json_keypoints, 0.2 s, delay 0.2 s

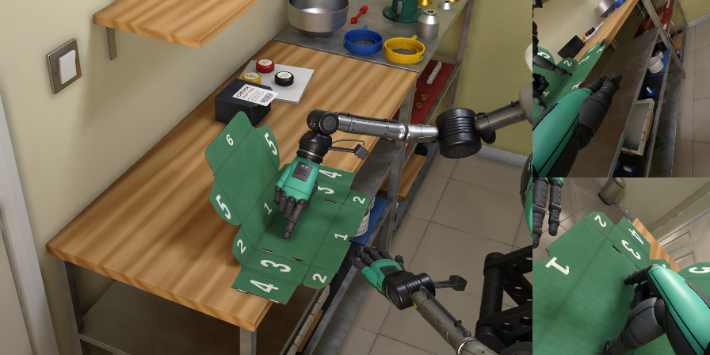R 564 14 852, 12 0 -99, 9 100 1, 74, tips 13 -14 122, 15 106 124, 7 44 74, -10 40 67, -21 39 60. L 343 108 780, 12 -21 -97, -48 84 -24, 29, tips 56 -104 74, 27 -144 97, 4 -153 102, -18 -145 97, -40 -123 85. Base. Camera 253 1206 1863, 25 -77 -59, -95 -32 2
{"right": {"points": [549.9, 14.9, 971.1, 559.8, -32.4, 851.6, 568.6, 61.3, 852.3], "thumb": [13.2, -14.5, 122.1], "index": [15.1, 105.6, 123.7], "middle": [6.5, 43.9, 74.0], "ring": [-9.9, 39.9, 66.6], "little": [-21.2, 38.8, 59.7]}, "left": {"points": [328.8, 134.0, 896.4, 330.9, 129.2, 774.0, 354.6, 87.6, 786.0], "thumb": [55.7, -104.1, 74.0], "index": [26.9, -143.9, 96.5], "middle": [4.2, -153.3, 102.0], "ring": [-17.6, -145.0, 97.4], "little": [-39.6, -123.1, 85.3]}, "base": [0.0, 0.0, 0.000]}

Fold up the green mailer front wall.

{"right": {"points": [553.6, 14.6, 958.9, 560.9, -32.8, 839.7, 572.1, 58.3, 839.5], "thumb": [16.2, -10.5, 124.1], "index": [15.7, 108.5, 123.0], "middle": [6.3, 43.9, 74.6], "little": [-20.7, 38.9, 59.6]}, "left": {"points": [356.4, 135.9, 918.4, 358.3, 131.9, 796.0, 384.5, 92.0, 807.6], "thumb": [55.2, -103.5, 74.1], "index": [26.3, -144.3, 96.6], "middle": [4.5, -152.6, 101.9], "ring": [-17.5, -145.1, 97.2], "little": [-39.5, -123.2, 84.6]}, "base": [0.1, 0.0, 0.000]}
